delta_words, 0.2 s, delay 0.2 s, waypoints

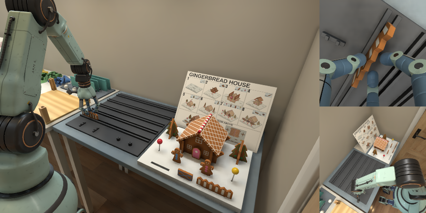R -382 516 871, 0 100 0, 50 0 87, 24, tips 0 -19 146, 18 10 146, -17 10 147. Base. Camera 573, 0 49 87, 100 -1 0

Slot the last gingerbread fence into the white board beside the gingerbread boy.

R left 1 down 13 near 1 tipaway 0 close 16t500507499i492495499m508495499 B500500500
